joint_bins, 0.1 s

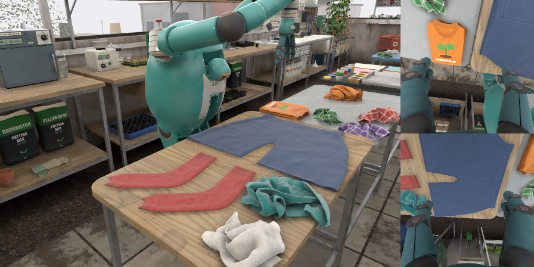R joints 105 31 -55 82 98 -111 -14, 439 6 1142, 0 0 -100, 0 100 0, 126, tips 0 -75 146, 12 74 147, -12 74 147. L joints -16 129 34 116 -55 78 -52, 339 327 1093, 0 1 -100, 0 -100 -1, 126, tips 0 75 145, 12 -74 147, -12 -74 147. Torso joints 482. Base. Camera 818 -1119 1317, -52 75 -39, 82 57 -1

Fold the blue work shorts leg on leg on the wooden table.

128 128 128 129 128 128 129 255 128 128 128 128 128 128 128 128 128 129 127 128 129 128 128 129 255 128 128 128 128 128 128 128 128 128 128 129 131 128
